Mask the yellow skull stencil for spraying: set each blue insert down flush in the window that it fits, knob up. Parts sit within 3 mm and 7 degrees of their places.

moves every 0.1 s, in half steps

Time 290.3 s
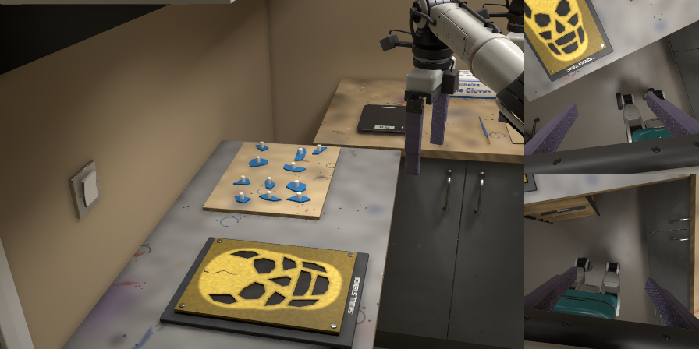C527 R623627562500600500553500585128e670573619 L562623504500600500553500585128e578569431

hold
B501500503
B505500511
B510500523
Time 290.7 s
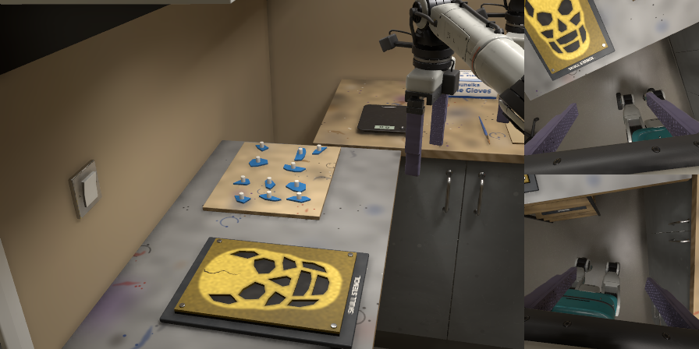C527 R621627562500600500551500586128e668573620 L561623502500600500551500586128e578569430

B515500534
L498502499 B519501544
R498500499 L499500497 B523501553
L499500497 B527502561
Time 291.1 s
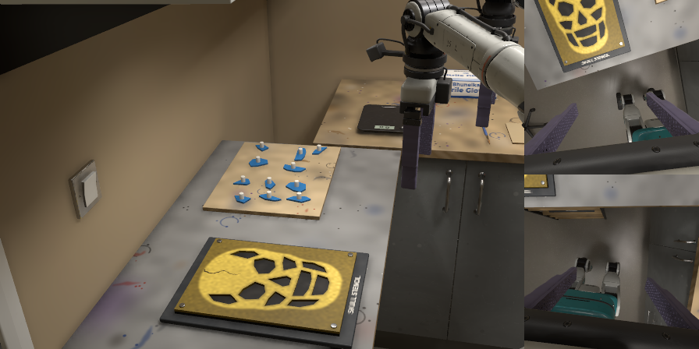C527 R605627558500600500538500593128e646573622 L555623490500600500538500592128e581569422

B530502568
B532502573
R499500497 B533502576
L501500498 B534502578
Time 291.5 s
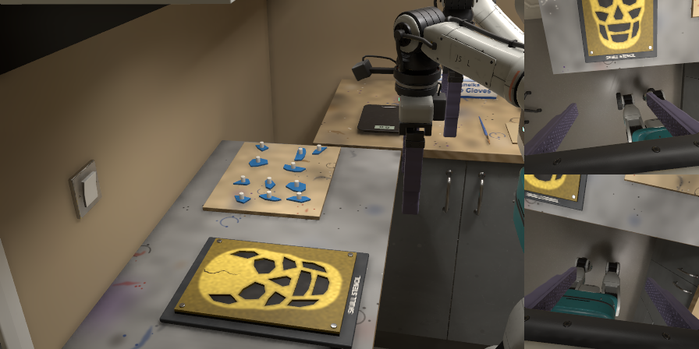C527 R582627548500600500516500599128e609573619 L548623470500600500517500599128e589570410

B534503578
B533503576
R500500500 B532502573
B530502568
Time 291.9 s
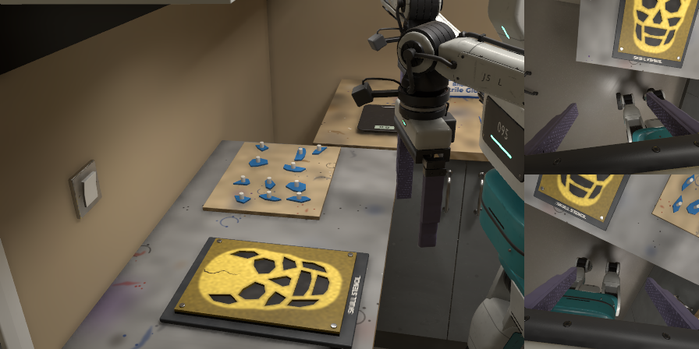C527 R561627532500600500494500600128e571573608 L546624449500600500494500600128e599570400

B527502562
B523501554
B519501545
L501498503 B515500535
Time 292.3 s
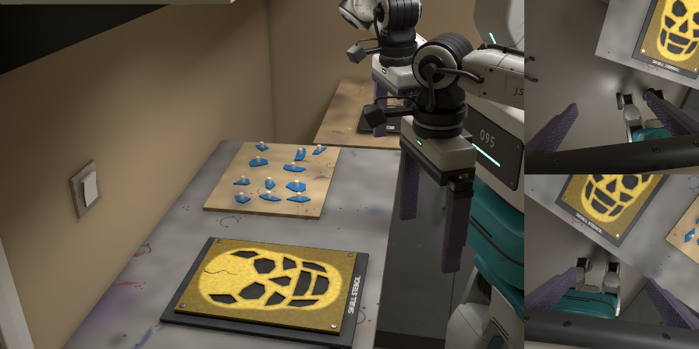C527 R550627519500600500478500598128e545573594 L548624434500600500478500598128e609570394

B510500524
R501500503 L499500502 B505500512
hold
L501500503
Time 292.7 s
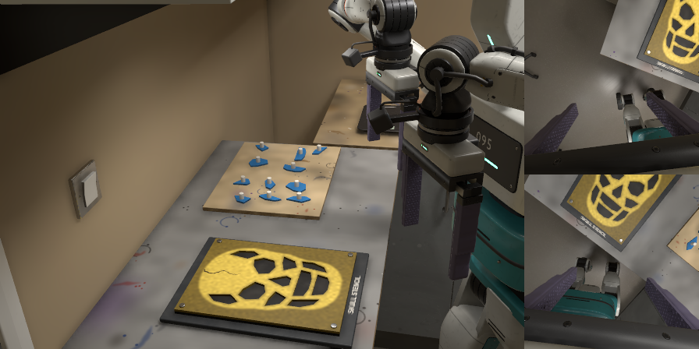C527 R548627516500600500475500597128e539573590 L548624431500600500475500597128e611570392

L499500502
hold
hold
hold
hold
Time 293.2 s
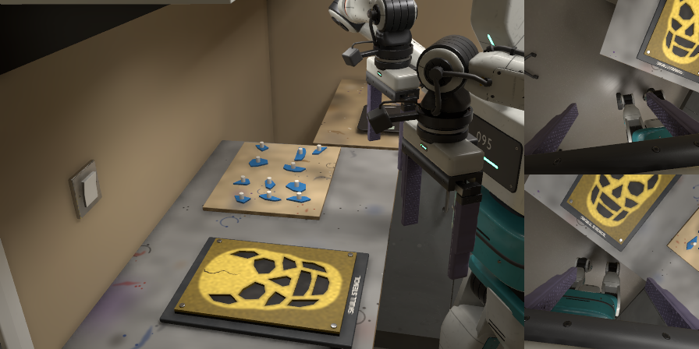C527 R548627516500600500475500597128e539573590 L548624432500600500475500597128e611569393

R499508514500498500460
R494516532500498500460
R491528557500496500460
R487536577500494500500
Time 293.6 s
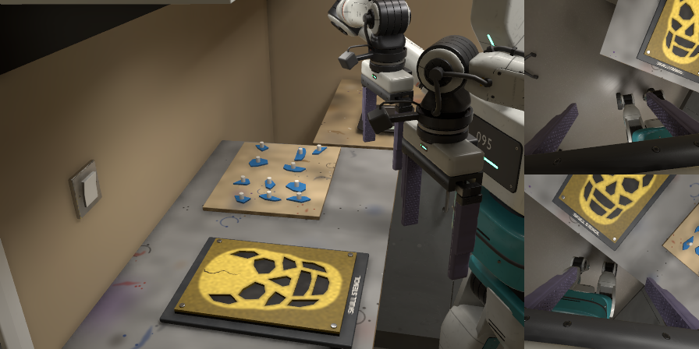C527 R546631525500600500473500596116e539577597 L548624432500600500475500597128e611569393

R483546597500494500460
R480552610502492501460e534568604
R480554617502492501460e549576605
R482554617503492499468e562580600
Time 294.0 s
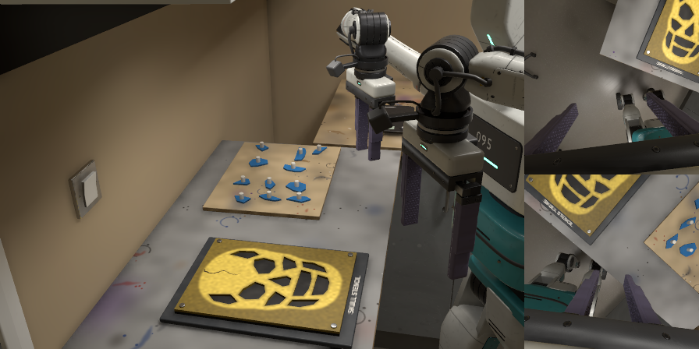C527 R542642549500600499467501595037e546592619 L548623432500600500475500597128e611570392

R480554617503492499500
R480550617502492501500
R480548617502492501500
R480548617502490501500
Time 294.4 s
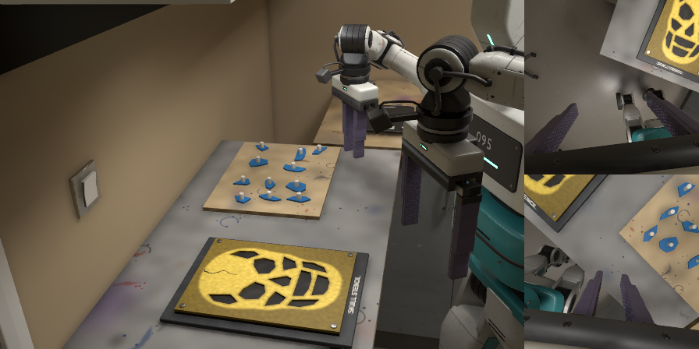C527 R538654574501600499461501592034e565611637 L548624432500600500475500597128e611570392

R479548619504490501500
R479546619504492501500
R479544619502492501500
R477542618502492501500
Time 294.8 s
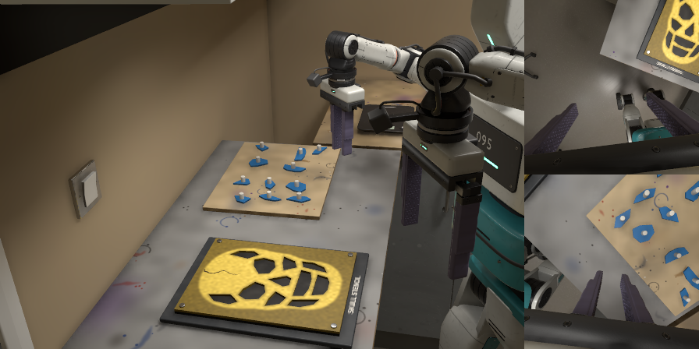C527 R534664599501600498455502589034e586624643 L548624432500600500475500597128e611570392

R477540618504492501500e569512506
R479538619504492501500e559486504
R478536620504492501500e549478502
R477534620502490501500e526492499
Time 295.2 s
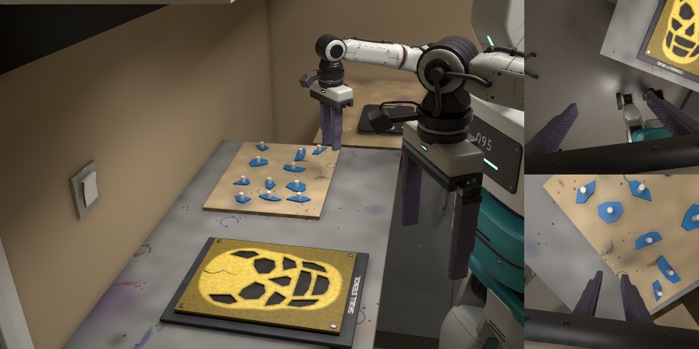C527 R530672625501600499450501587034e599623644 L548623432500600500475500597128e611570393

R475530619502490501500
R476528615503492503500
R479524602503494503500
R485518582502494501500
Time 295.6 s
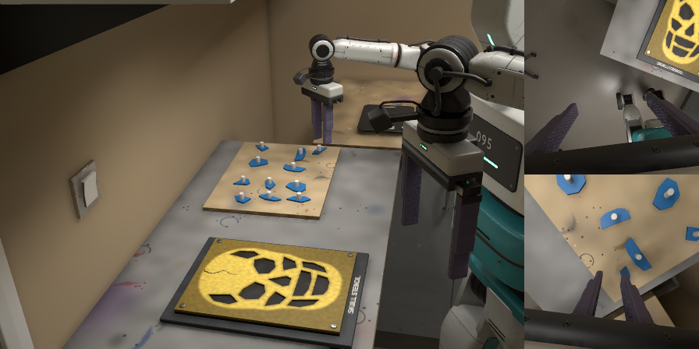C527 R526678648501600499445501583034e600622644 L548624432500600500475500597128e611569392

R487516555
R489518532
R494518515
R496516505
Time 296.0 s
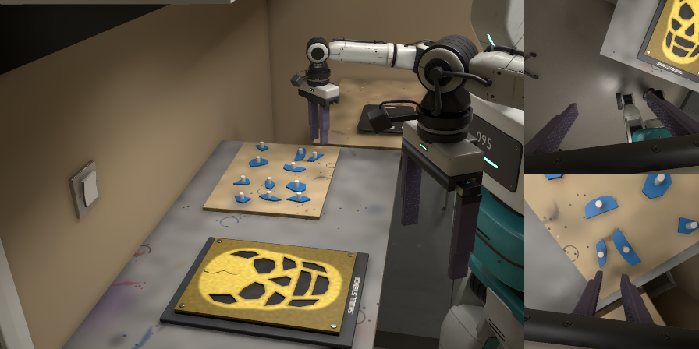C527 R525682654501600499444501583034e598622644 L548624432500600500475500597128e611569392

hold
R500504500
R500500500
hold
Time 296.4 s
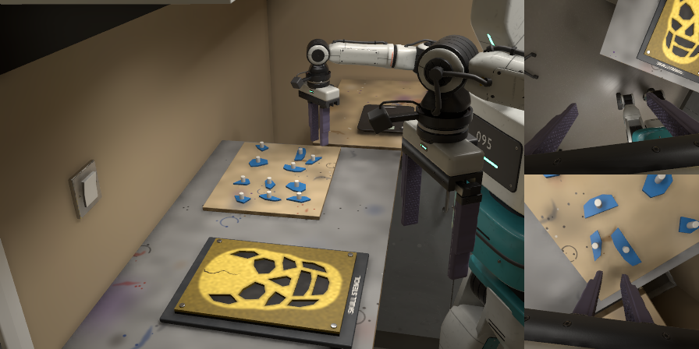C527 R525682654500600500444500583034e598622644 L548624432500600500475500597128e611569393

R497500492
R484502459500498500500
R472502424e477504499
R474502425
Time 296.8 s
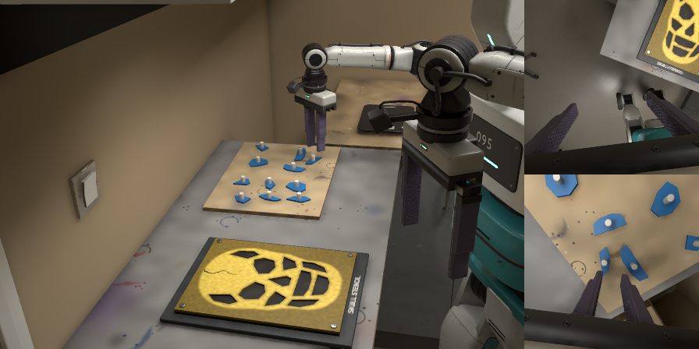C527 R520683643500600500443500582034e596622644 L548624432500600500475500597128e611569393

R481502445
R490502470
hold
hold
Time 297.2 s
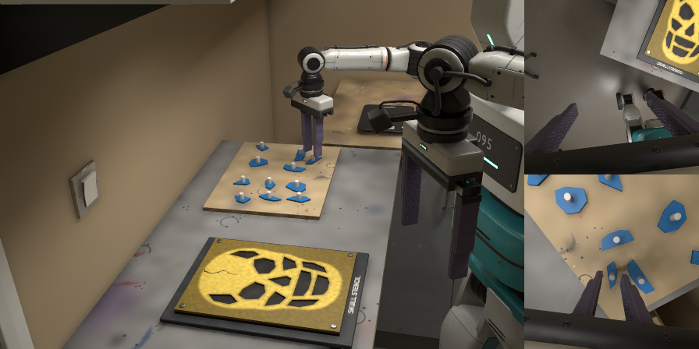C527 R519683638500600500443500582034e593622644 L548624432500600500475500597128e611569393

hold
hold
R497512501
R496524500
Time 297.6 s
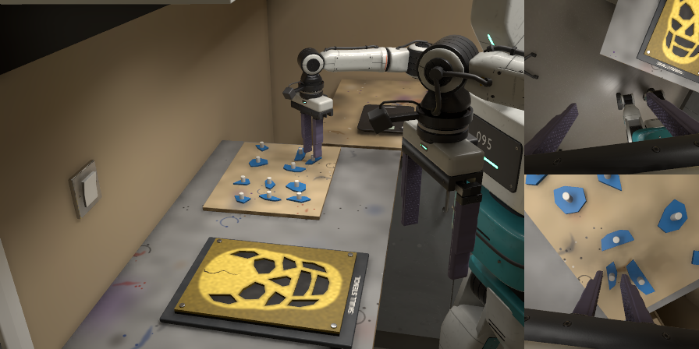C527 R518685638501600500443500582034e593622644 L548624432500600500475500597128e611569393

R496524500
R500518500
R500510500
hold
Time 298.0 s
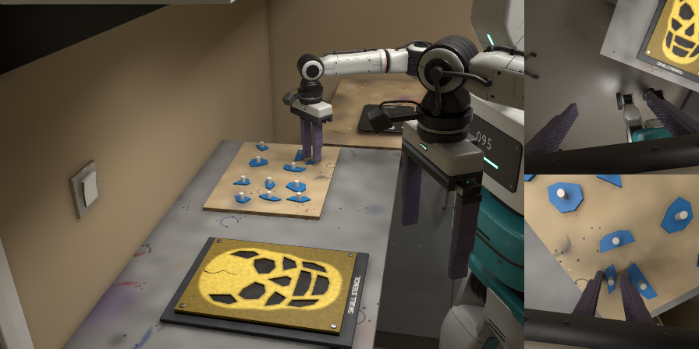C527 R518688638500600500443500582034e593621644 L548624432500600500475500597128e611569393

hold
R500500500499500502466
hold
hold
hold
